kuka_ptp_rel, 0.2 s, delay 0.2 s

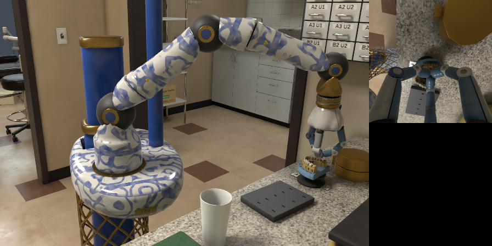R joints -63 43 -3 67 6 68 58, 326 520 76, -4 8 -100, 100 0 -4, 4, tips 0 -10 133, 9 6 133, -9 5 133. Torso joints 517. Base. Camera 995 -148 463, -88 34 -32, 35 94 1

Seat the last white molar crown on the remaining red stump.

PTP_REL {A1 0.01, A2 0.17, A3 0.02, A4 0.11, A5 0.01, A6 -0.27, A7 -0.02}
GRIP(0.0)
